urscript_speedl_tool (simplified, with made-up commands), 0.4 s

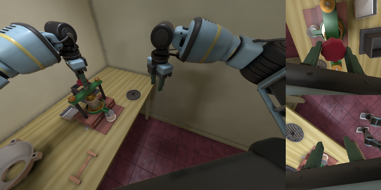R 66 289 357, 0 100 0, 49 0 -87, 46. L -305 293 390, -5 100 -6, -73 0 69, 50. Base. Head -12 45. Camera 569, 0 71 71, 100 0 0

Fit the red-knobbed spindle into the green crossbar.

right: speedl(in_tool([0.000, 0.000, 0.000, 0.00, 0.00, 0.00]), a=5)
right: rq_move(147)
left: speedl(in_tool([-0.002, 0.000, 0.020, 0.00, 0.00, 0.00]), a=5)
left: rq_move(153)
set_base([0.000, 0.000, 0.000])
set_head([0.00, 0.00])
